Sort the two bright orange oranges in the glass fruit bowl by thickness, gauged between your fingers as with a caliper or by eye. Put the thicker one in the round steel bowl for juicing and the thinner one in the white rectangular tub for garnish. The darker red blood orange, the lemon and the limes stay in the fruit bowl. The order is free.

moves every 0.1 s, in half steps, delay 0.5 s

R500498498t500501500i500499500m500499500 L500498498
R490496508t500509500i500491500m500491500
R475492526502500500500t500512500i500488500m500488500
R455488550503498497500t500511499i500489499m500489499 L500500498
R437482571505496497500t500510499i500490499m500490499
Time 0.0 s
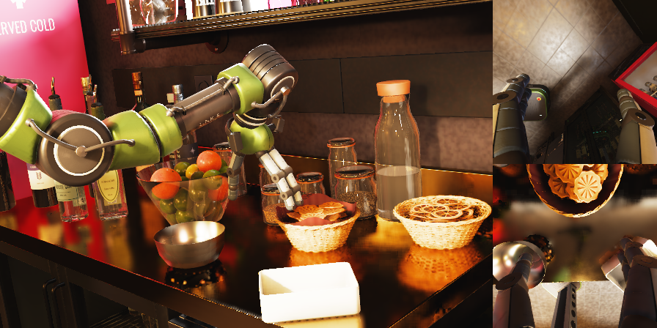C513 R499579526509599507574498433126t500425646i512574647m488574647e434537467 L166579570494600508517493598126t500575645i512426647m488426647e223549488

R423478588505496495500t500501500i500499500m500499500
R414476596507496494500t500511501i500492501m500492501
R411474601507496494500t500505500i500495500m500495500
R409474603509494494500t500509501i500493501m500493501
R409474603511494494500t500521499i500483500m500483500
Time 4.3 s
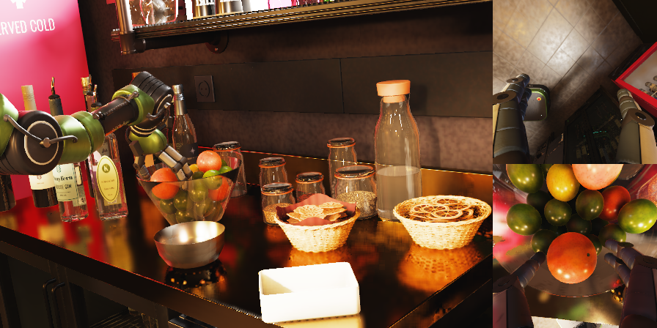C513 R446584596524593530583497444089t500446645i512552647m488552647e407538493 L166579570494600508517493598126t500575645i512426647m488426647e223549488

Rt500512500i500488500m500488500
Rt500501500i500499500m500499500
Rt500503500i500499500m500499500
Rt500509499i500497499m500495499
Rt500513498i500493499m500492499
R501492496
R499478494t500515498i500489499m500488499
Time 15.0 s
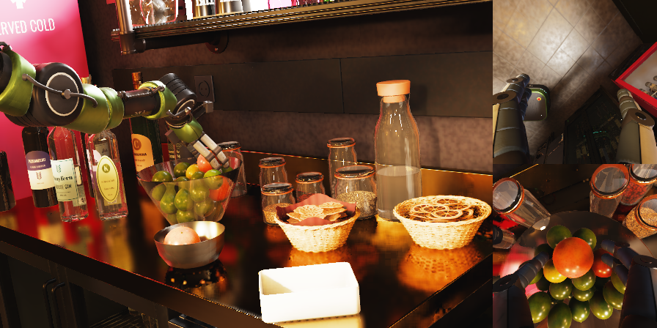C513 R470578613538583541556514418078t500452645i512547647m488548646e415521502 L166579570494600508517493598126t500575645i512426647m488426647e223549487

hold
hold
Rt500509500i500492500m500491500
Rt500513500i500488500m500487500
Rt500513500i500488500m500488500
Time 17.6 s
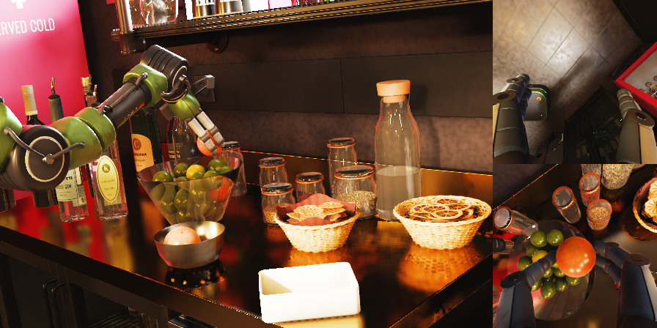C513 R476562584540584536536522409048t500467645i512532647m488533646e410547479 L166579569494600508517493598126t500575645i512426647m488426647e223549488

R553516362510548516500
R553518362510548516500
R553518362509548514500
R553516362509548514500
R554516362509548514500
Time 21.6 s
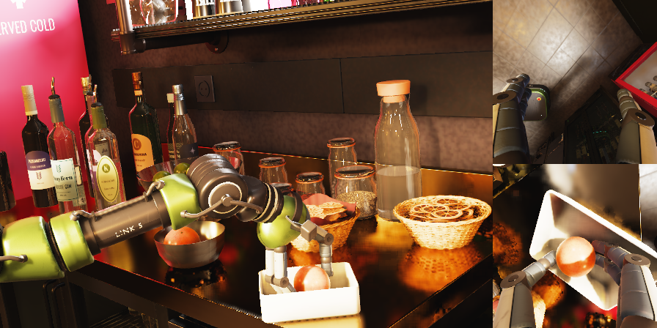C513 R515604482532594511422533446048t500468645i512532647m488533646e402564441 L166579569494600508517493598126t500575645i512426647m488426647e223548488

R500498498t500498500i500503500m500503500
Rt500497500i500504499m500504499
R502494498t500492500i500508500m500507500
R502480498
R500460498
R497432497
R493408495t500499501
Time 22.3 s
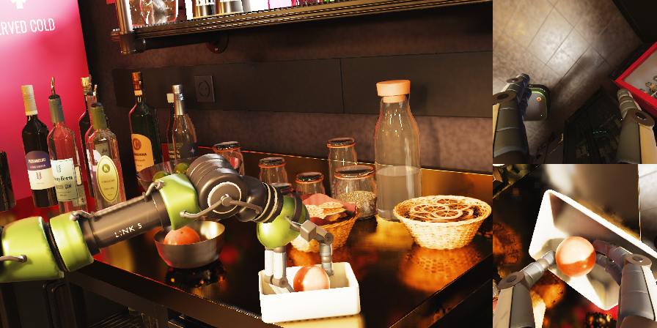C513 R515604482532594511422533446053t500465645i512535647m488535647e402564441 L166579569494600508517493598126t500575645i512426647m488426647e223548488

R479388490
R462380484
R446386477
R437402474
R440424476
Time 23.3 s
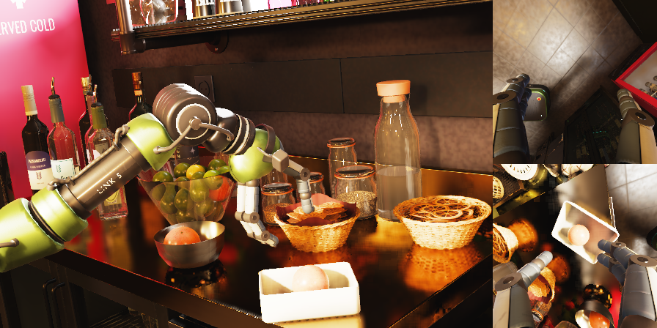C513 R506575479533594511422533446068t500457646i512542647m488542647e400564440 L166579569494600508517493598126t500575645i512426647m488426647e223549488

hold
hold
hold
hold
hold
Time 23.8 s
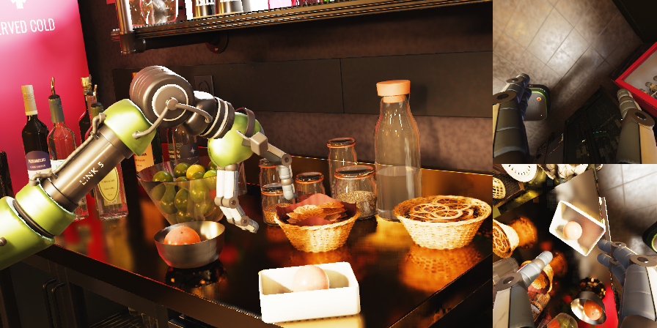C513 R501569477532594511422533446068t500457646i512542647m488542647e398565439 L166579570494600508517493598126t500575645i512426647m488426647e223548488

hold
hold
hold
hold
hold
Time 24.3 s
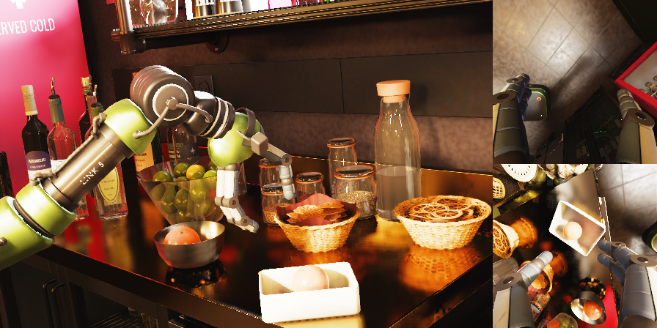C513 R501569477532594511422533446068t500457646i512542647m488542647e398565439 L166579569494600508517493598126t500575645i512426647m488426647e223548488

hold
hold
hold
hold
hold
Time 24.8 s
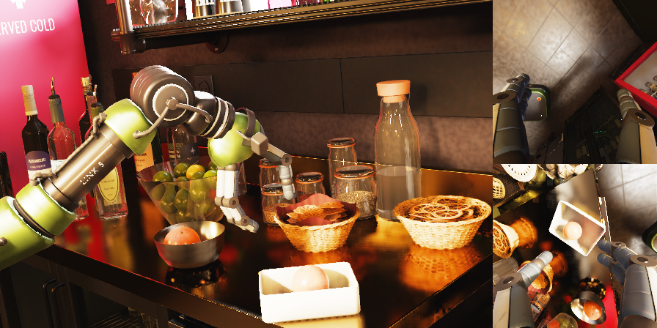C513 R501569477532594511422533446068t500457646i512542647m488542647e398565439 L166579569494600508517493598126t500575645i512426647m488426647e223548488

done
